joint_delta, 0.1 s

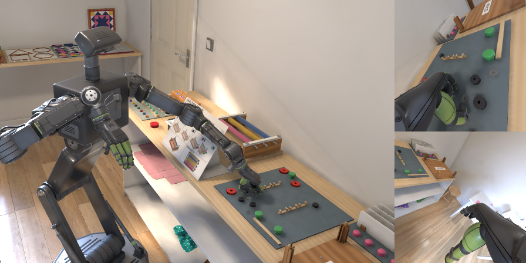R joints 96 69 -62 129 -101 98 -120, 401 -270 1172, 0 0 -100, 100 -8 0, 96, tips 15 -12 123, 21 106 124, 4 106 125, -13 107 122, -28 104 102. L joints 63 26 -73 46 43 -48 47, 685 276 821, 0 -1 -100, -97 -26 1, 19, tips 17 -23 107, 17 -71 108, 6 -44 74, -10 -41 66, -22 -39 60. Torso joints 460. Base. Camera 1207 -1142 1857, -45 78 -44, 85 52 6

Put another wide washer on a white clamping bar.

Rt500500500 L499498500494500504498499t500500500i500500500m500500500r500500500l500501499 B500500500
